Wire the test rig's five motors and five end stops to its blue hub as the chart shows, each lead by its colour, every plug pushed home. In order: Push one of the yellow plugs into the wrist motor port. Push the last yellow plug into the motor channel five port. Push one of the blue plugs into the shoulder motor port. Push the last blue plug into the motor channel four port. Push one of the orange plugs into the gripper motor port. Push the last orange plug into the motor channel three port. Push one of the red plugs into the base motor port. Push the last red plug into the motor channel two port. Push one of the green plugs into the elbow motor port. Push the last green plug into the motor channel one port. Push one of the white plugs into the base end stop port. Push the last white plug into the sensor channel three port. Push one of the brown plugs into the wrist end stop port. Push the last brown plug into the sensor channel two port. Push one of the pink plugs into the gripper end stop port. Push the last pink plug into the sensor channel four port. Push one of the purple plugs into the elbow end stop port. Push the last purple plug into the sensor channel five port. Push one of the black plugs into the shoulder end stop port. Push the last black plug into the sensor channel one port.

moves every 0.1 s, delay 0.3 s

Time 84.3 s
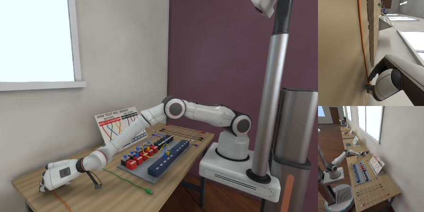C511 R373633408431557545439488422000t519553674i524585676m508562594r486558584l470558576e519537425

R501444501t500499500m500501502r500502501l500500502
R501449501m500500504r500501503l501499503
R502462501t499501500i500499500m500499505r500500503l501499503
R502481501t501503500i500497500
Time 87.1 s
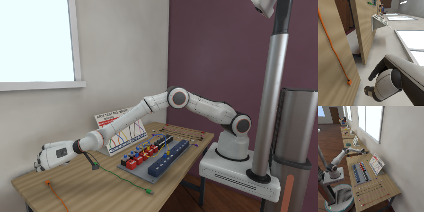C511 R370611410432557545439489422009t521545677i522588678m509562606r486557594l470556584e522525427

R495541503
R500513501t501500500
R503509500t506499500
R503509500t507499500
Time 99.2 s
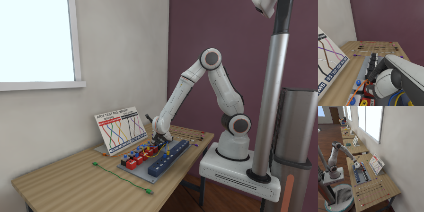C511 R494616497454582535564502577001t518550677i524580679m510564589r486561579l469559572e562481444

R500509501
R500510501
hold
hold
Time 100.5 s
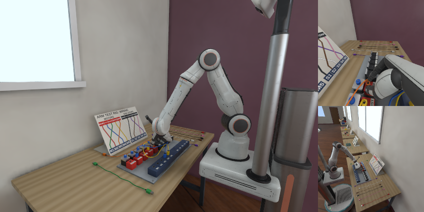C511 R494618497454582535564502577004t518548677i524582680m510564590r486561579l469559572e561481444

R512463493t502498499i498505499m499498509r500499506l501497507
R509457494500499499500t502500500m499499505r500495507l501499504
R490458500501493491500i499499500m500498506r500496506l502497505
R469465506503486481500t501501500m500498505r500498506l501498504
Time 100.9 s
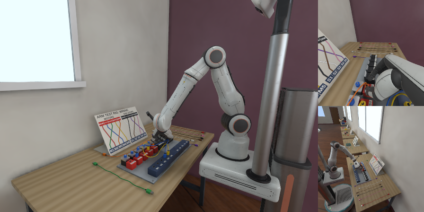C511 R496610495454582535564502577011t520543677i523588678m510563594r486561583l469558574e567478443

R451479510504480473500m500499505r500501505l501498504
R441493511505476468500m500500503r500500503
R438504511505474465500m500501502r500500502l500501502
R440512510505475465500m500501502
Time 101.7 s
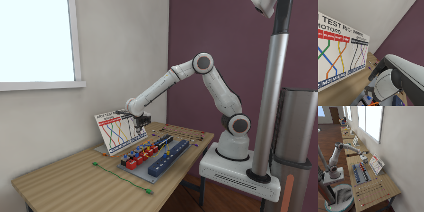C511 R465596501506596528505472596009t521545677i522589678m509561605r486557594l470555584e554485445

R487510503501493493500
hold
R501500501
R501500500500499502500
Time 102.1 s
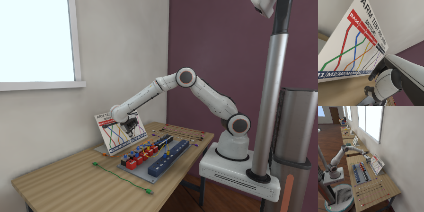C511 R451605504531589532476475594009t521545677i522589678m509561605r486557594l470555585e535502447

hold
hold
R502499501 B500507500
B499521500
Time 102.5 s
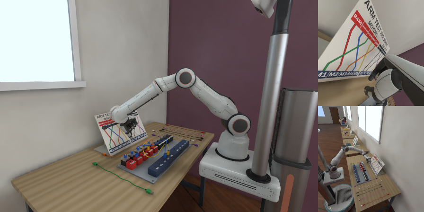C511 R451606504530590533474475593009t521545677i522589678m509561605r486557594l470555585e535503447

B498536500
B498548501
B498555501
B498557501
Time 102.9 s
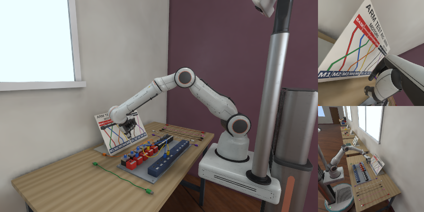C511 R449606500529590532474475593009t521545677i522589678m509561605r486557594l470555585e533503444

B498553501
B498545501
B499532500
B499518500
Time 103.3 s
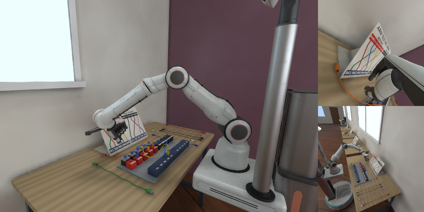C511 R436606478529590533474474593009t521545677i522589678m509561605r486557594l470555585e522503424

hold
hold
hold
hold
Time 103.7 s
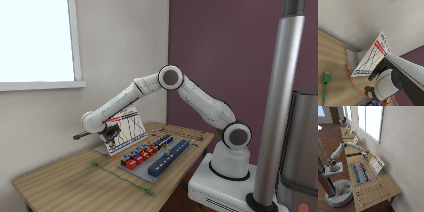C511 R430606467530590533474474593009t521545677i522589678m509561605r486557594l470555585e515503411

hold
hold
R500500500500499499500t500499500i500501500
R490504500500495494500t500493500i499506500
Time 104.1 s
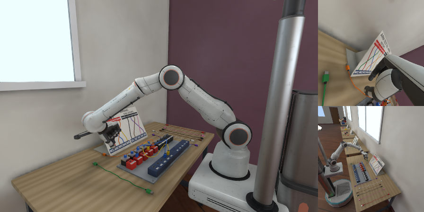C511 R431606467529590533474474593009t521545677i522589678m509561605r486557594l470555585e515503411

R479509500501489487500t500489500i499511500
R467515499502484480500
R459519499502480476500
R459520500502479477500
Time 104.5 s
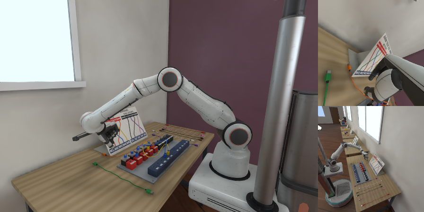C511 R429606467532589534470476592012t521543677i522590678m509561605r486557594l470555585e513505411

R465519502502481480500
R473518507502485485500
R484519516501490493500
R494520523500495499500
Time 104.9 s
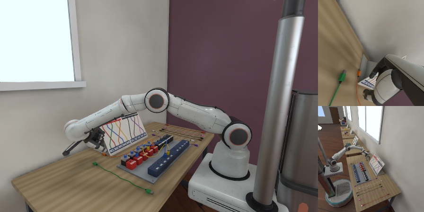C511 R412614469551572547438493578025t521534677i521599678m509562605r486557594l470555585e501527410

R499519526500498501500
R500518521
R500515512
R501512506
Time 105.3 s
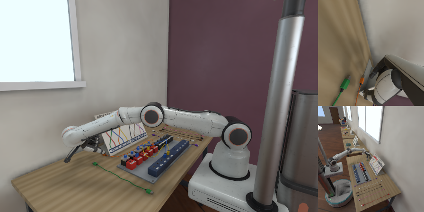C511 R406623476554565553429501571025t521534677i521599678m509562605r486557594l470555585e496543413

R502511504
R503510503
hold
hold
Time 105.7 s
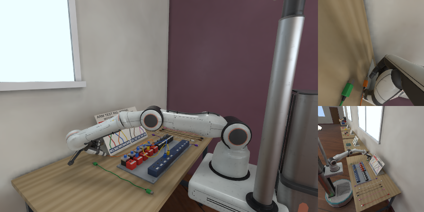C511 R406629481554565554429501570025t521534677i521599678m509562605r486557594l470555585e495549416

hold
R501499500
Rt500503500i500497500
R501500500t500506500i500495500
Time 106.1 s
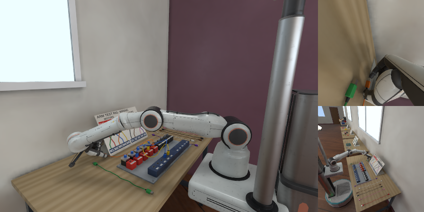C511 R407631482553565554429500570025t521534677i521600678m509562605r486557594l470555585e495549416

R501502500i500495500
Rt500504500i500494500
Rt500504500i500494500
Rt501504500i500494500
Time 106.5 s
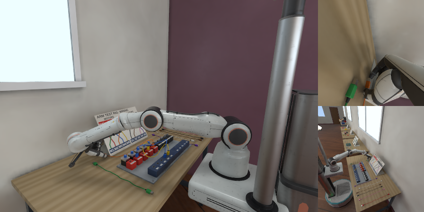C511 R406632482553566554429500570019t521538677i521596678m509561605r486557594l470555585e495549416

Rt501500500i501493500
Rt501502499i501496499l500500499
Rt501508498i501492497m500500497r500501497l500500497
Rt501513497i501489496m500499495r500500496l501500496
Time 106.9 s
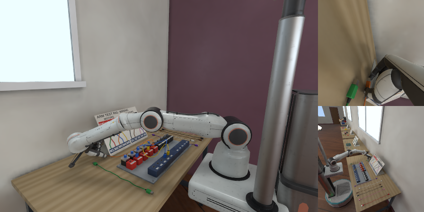C511 R406632482553565554429500570014t520541677i521591679m509561605r486557594l470555585e495550416

Rt501512497i501491497r500500496l501501496
Rt502509498i501494499m500500495r500500496l501501496
Rt502510498i501492498m500500495r499500496l501501496
Rt501506499m500500495r499500496l501501497
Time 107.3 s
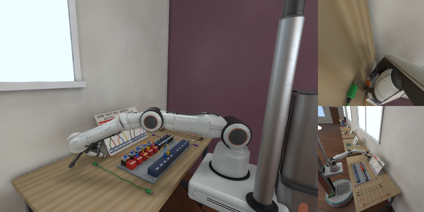C511 R406632482553565554429500570008t521544676i522586677m509561602r486557591l470556582e495550416

Rt501507498i501493498m500500496r500501496l500501497
Ri501493498m500500496r500501496l500501497
R502498493t501508498m500500496r500501496l500501497
R504496483m500501496l500501497
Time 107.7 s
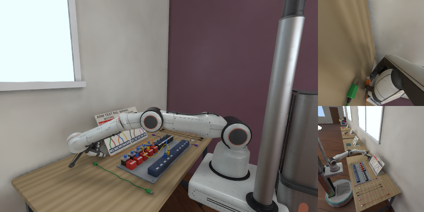C511 R406632482553565554429500570002t521548675i523583677m510561596r486557586l470557577e495550416

R511496477r499502498
R521497478i501494499m499502498r499502498l500501499
R527498480
R529498480t501507498r500502499
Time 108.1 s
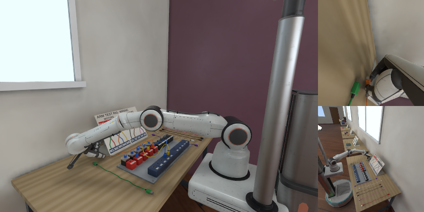C511 R407632478553566554429500570000t522550675i523582676m510562591r486558582l469558573e495548414

R525500483t501508498i501493498
R518501485
R511501491
hold
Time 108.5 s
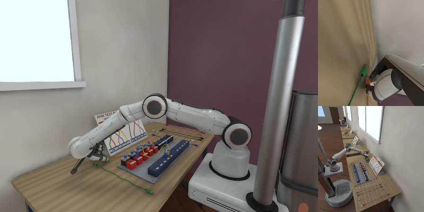C511 R418632467552566554428499569001t521550675i523581677m509563589r486561580l469559572e498533410

hold
hold
Rt501504499i500497499
Rt500501500i500499500
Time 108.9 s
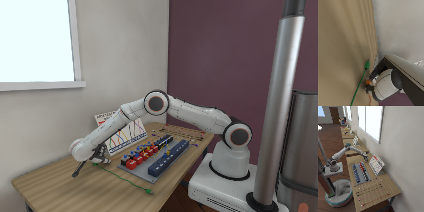C511 R421632464553566554428500570001t521550675i523581677m509563589r486561580l469559572e500529407

Rt500499500i500501500
hold
R501495500i500501500
R501482500
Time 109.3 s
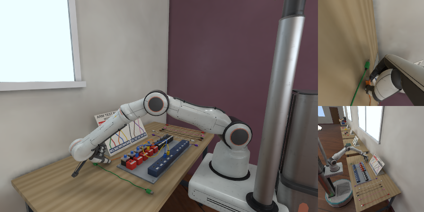C511 R421632464553565554429500570002t521549675i523581677m509563589r486561580l469559572e500529407

R501467500500499502500
R502454500500497506500
R503449500499495511500
R504450500498492516500
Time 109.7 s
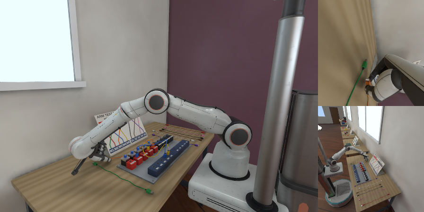C511 R421627464553566554428500570003t521549675i523582677m509564589r486561580l469559572e500527407

R505456499498489519500
R506461499498489520500
R506463500497489520500r501500500l499500500
R505467501494488520500
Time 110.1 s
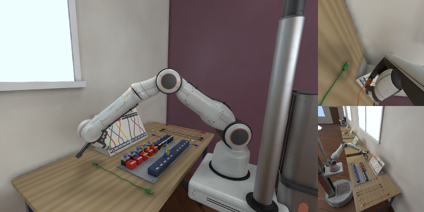C511 R421610464537573557424489564003t521549675i523582677m509564589r486561580l469559572e512507407

R505470501492487520500
R506472501492486518500r499500500l501500500
R505476501494487515500
R503480502495487512500
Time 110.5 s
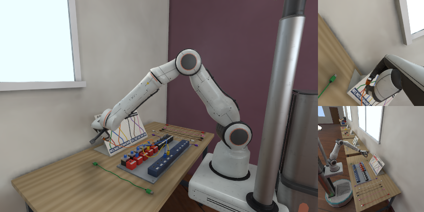C511 R420593463498582557421464549003t521549675i523582677m509564589r487561580l468559572e530488409

R503483502497487510500
R503485502499487509500
R502488501501486509500
R502491501503485508500
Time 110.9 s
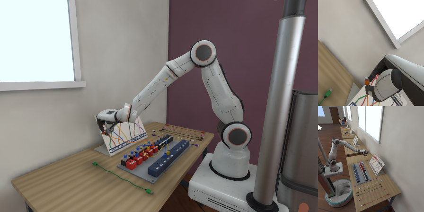C511 R420583463470583548421450536003t521549675i523582677m509564589r486561580l468559572e546479412

R502494501505484508500
R502496501506483508500
R501499501506481508500
R501501502506478509500
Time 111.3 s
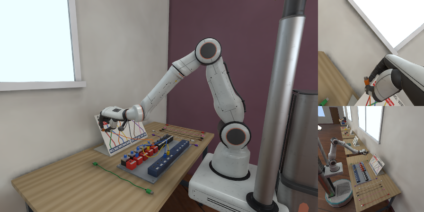C511 R420579462453577543421442520003t521549675i523582677m509564589r486561580l468559572e552477414

R501504503506476509500
R501506503506473510500
R500509504506468510500
R501511506507464510500
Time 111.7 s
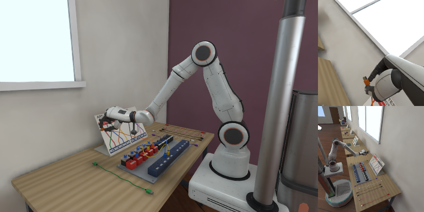C511 R420578462432566533428432487003t521548675i523583677m509564589r486561580l468559572e551478420

R501513507508463509500i500499499
R500514506510463508500t500502499
R499515505513464507500i500498499
R499515505517466505500
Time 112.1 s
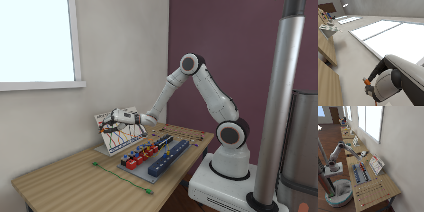C511 R419581461416554503452428450004t521548675i523583677m509564589r486561580l468559572e542487437

R499515504520468504500t500498501i499503501m500498516r500496514l502496512
R498515503521469503500t501502500i499500500m500498513r500497511l502496510
R497515502521470503500t501505499i500497499m500500504r500499503l501499503
R497513502521471503500m500500495l501501496
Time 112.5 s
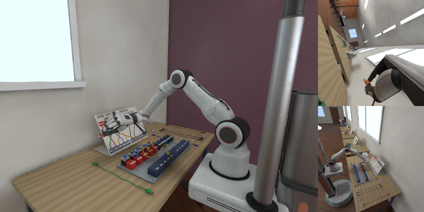C511 R419586461418550474486438423003t521548675i523583676m509564589r486561580l468559572e532505454

R497512501521473502500t499504499
R496511499520475502500t499502500i500499500m500500496r500501496l501501497
R495508497516479502500m500500496r500501496l500501497
R495505497512483502500i500500501m500501496
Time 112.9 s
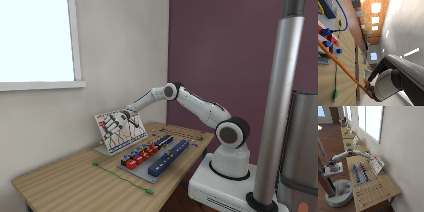C511 R420595462434561456532469410002t524549675i523583676m509562597r486558587l470557578e522521459

R496502496508489502500t495501500m500501498r499501498l500501499
R496500495t494500500m500501501r499501501l500500501
R497497494i500499500m500500504r500500503l500499503
Rm500499505r500499504l501499504
